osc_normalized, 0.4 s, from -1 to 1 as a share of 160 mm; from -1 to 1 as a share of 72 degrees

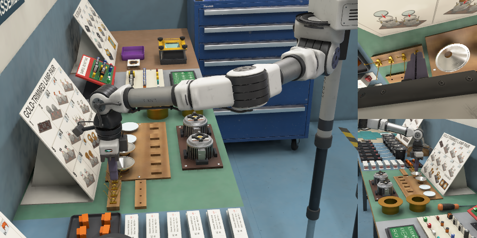R 828 109 41, -1 -1 -100, -6 -100 1, 1. Base. Camera 766 1242 741, -10 -90 -43, -99 12 -2

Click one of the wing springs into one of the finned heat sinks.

[-0.024, -0.031, 0.145, 0.000, 0.000, 0.000, 1.00, 0.000, 0.000, 0.000]
